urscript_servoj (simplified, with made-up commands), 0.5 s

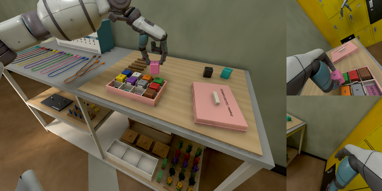R joints 43 98 18 109 92 -76 22, 635 -538 248, 0 0 -100, 100 0 0, 119, tips 21 -14 152, 30 130 154, 6 130 155. L joints 131 78 -80 107 116 -65 -31, 680 354 146, 7 -9 -99, -50 86 -12, 19, tips 22 -29 153, 23 -83 155, 9 -55 79. Torso joints 271. Base. Head 40 39. Camera 246 55 380, 59 50 -63, 64 -77 0
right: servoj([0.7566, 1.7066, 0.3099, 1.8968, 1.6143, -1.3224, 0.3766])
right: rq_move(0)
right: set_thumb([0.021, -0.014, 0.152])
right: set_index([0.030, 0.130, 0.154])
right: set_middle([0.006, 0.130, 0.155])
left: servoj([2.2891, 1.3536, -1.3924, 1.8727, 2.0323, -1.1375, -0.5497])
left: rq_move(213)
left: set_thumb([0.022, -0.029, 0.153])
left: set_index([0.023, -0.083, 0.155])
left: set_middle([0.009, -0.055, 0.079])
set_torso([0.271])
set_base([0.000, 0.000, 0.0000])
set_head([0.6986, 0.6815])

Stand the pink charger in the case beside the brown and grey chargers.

right: servoj([0.7539, 1.7103, 0.3100, 1.8961, 1.6154, -1.3201, 0.3765])
left: servoj([2.2108, 1.5000, -1.3334, 2.0039, 2.2256, -1.2387, -0.8362])
left: rq_move(247)
left: set_thumb([0.022, -0.040, 0.151])
left: set_index([0.024, -0.072, 0.152])
set_base([0.000, 0.000, -0.0001])
set_head([0.6961, 0.6821])
